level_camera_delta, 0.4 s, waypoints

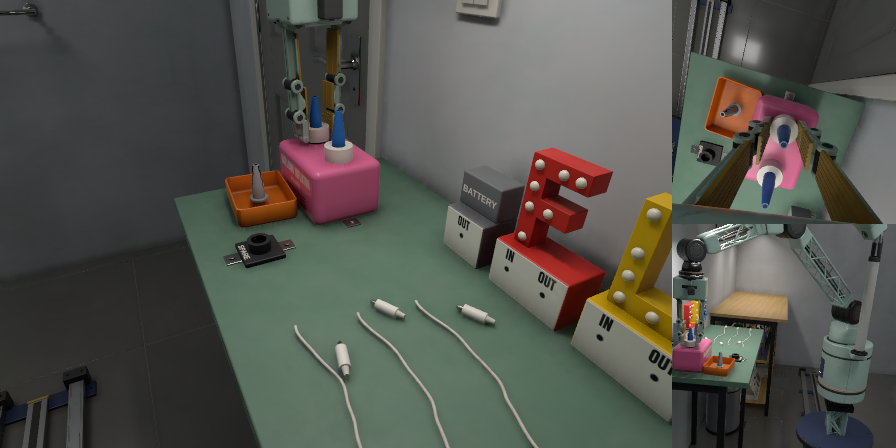R -36 242 743, 0 100 0, 83 0 56, 43. Camera 369, 0 51 86, 100 1 0

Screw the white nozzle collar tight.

R500500500500535500490
